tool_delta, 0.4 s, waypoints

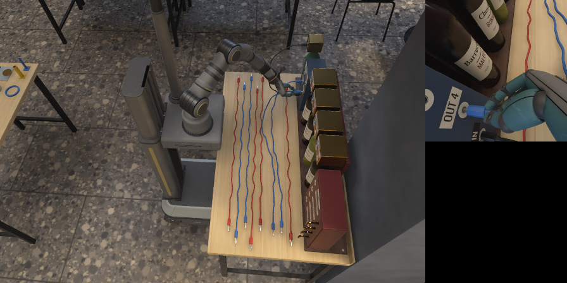R 354 1338 1122, 89 41 20, -8 57 -82, 0, tips 12 35 104, 18 48 105, 3 40 104. Base. Camera 1476, -5 85 52, 100 5 0

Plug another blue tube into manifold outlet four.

R507500513500500500501t507535477i497476487m501489493 B500500500
